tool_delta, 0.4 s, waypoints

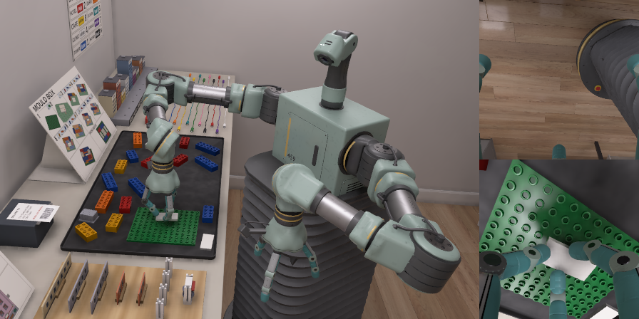R -166 803 1111, 0 100 0, 100 0 3, 26, tips 0 -19 145, 19 10 146, -20 10 146. L 144 710 782, 0 100 0, -55 0 83, 142, tips 0 82 147, 71 -41 147, -71 -41 147. Base. Camera 843, 4 48 88, 100 -8 0

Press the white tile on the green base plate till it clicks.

R497498504500500508485t500501499i495499498m505499498 L500500500500500500500 B500500500
